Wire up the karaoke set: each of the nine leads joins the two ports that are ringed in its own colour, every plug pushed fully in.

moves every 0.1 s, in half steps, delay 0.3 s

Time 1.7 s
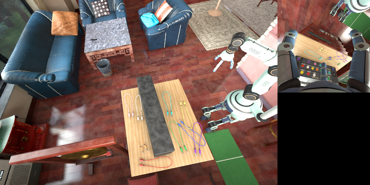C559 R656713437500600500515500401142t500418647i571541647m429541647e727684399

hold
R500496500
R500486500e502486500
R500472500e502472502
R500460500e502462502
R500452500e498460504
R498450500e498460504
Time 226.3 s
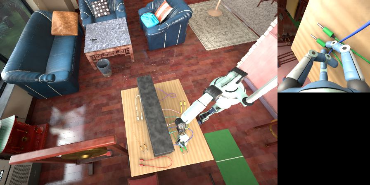C559 R574807291520580443473560575023t500528602i514507647m487508647e624721374

hold
hold
Ri491495497m508495498
Ri490494497m511494496
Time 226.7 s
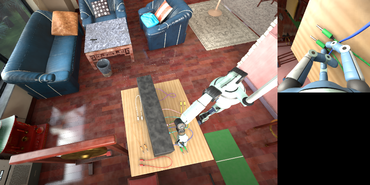C559 R573807290520580443474560575023t500528602i513507647m487508647e624722373

Ri491495497
Ri494497497m508496496
Ri490496494m512495492
Rt500500498i486496492m514495492
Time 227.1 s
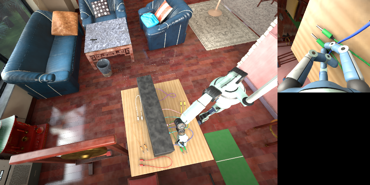C559 R573807290520580443474560575013t500528602i507503645m492504646e624722373

Rt500500497i484498491m515497491
Rt500500498i483501491m516499491
Ri482502491m518501491
Rm518502491
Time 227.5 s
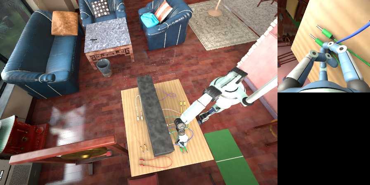C559 R573807290520580443474560575012t500528601i507500645m492501645e624722373

hold
hold
R500488500
R500476500
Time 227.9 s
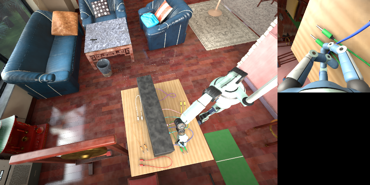C559 R573807290520580443474560575013t500528599i506503645m492505646e624722373

R500468500
R498466500
R500472500
R500484500
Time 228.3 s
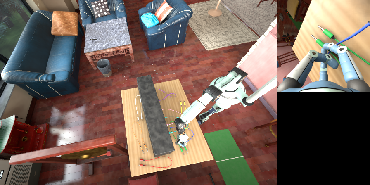C559 R573804290520580443474560575013t500528600i506503645m492505646e624719374

R500492500
hold
R500498500
hold
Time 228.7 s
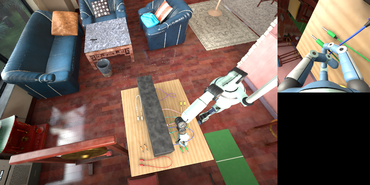C559 R573798290520580443474560575013t500528599i506503645m492505646e625717374

hold
hold
R503500494500498500500
R510498488
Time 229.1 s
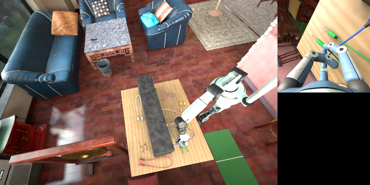C559 R573798290520580443474560575013t500528599i506503645m492505646e625717374

R515496483498496500500
R521494477498494502500
R526494470498494502500
R531492463498494502500
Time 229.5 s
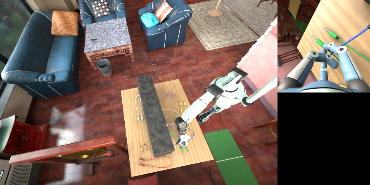C559 R574798289521580443473560575013t500528599i506503645m492505646e625717373

R536486462496492499500
R542478463494492499500
R547470466493492497500
R551464467493492495500
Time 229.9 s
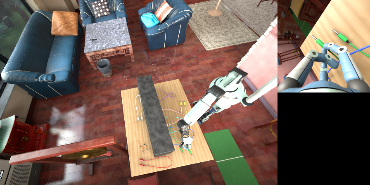C559 R581796282523579443468561572013t500528599i506503645m492505646e628717370

R552458471491494492500
R551452479490494490500
R551444487486496487500
R550438493486496485500
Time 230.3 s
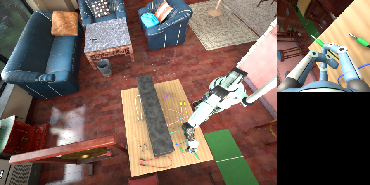C559 R591789274529575441466566567013t500528600i506503645m492505646e632711367

R551432501485498483500
R552426506483500483500
R549422509483500483500
R547420511483502483500
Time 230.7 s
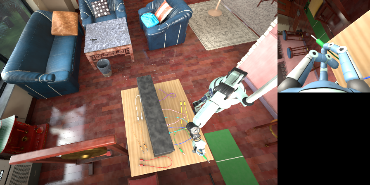C559 R603776271537566435471575559013t500528599i506503645m492505646e636700370

R545422510481504484500
R543420510479504484500
R541416512478504486500
R539416511476504485500
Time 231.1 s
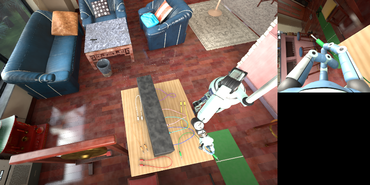C559 R614759273543551426482586549013t500528599i506503645m492506646e642687375

R537414511476506487500
R534412513476508489500
R532410514474508489500
R530412514474508489500
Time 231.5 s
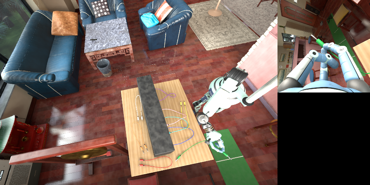C559 R623740275545533417493594533013t500528599i506503645m492506646e648675382

R528418511475508491500
R525426509477508494500
R521434508479508494500
R519444508482508497500
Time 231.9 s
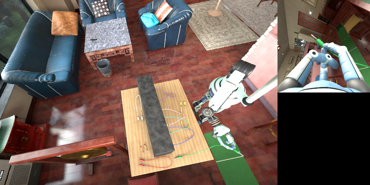C559 R630720278540513409502599515013t500528599i506503645m492506646e656666389

R517454507486506497500
R513462507488504498500
R509472504490502498500
R506480501492502499500
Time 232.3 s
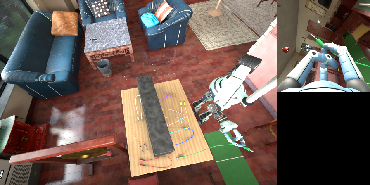C559 R634705280535498406506600500013t500528600i506503645m492506646e661661394

R504490501
hold
R500500500
hold
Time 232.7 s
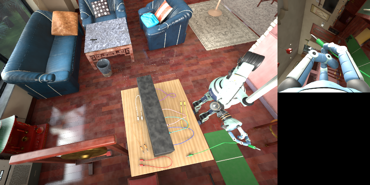C559 R636700281533491406507600493013t500528599i506503645m492506646e663659395

R498500502
R495502507504504499500
R489506516507510497500
R485512526511514496500
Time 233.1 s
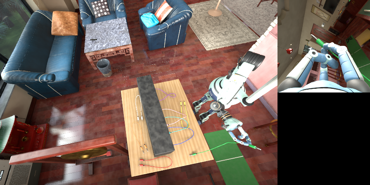C559 R636700281533491406507600493013t500528599i506503645m492506646e663660395

R478516532515518497500
R470518539517524495500
R464522548519528495500
R459526557523532494500
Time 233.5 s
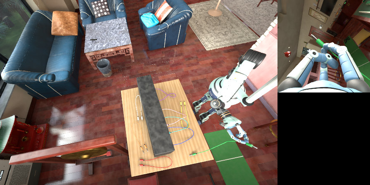C559 R633702285525497403509600499013t500528599i506503645m492506646e666656400

R453528564526536493500
R453530566526538493500
R451532564524538492500
R451532564523538494500
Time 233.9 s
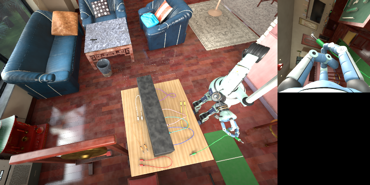C559 R624708296503511401514598512013t500528599i506503645m492506646e674651410

R449532566523538494500
R451532564524536492500
R450532562522536492500
R448536559522536492500
